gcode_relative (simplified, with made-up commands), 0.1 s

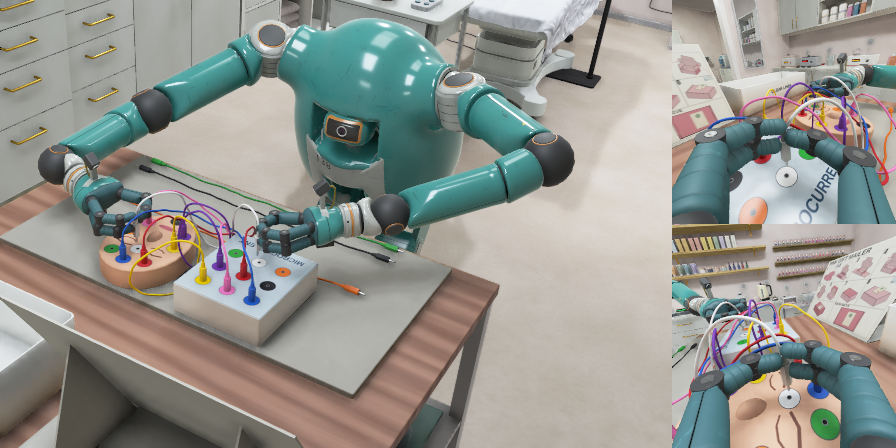R 720 -103 111, 22 97 -6, 97 -23 -8, 1, tips 0 -10 129, 12 5 130, -12 11 130. L 656 95 131, 67 -73 -9, -74 -66 -12, 0, tips 0 9 130, 12 -6 130, -12 -9 131. Base. Camera 1681 721 912, -77 -36 -53, -47 88 9

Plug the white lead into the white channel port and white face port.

T1 G91 G1 X-0.2 Y-0.3 Z-4.2 A0.3 B0.1 C0.2 S0.0
T2 G91 G1 X-0.4 Y0.1 Z-4.3 A0.6 B0.1 C0.0 S0.0
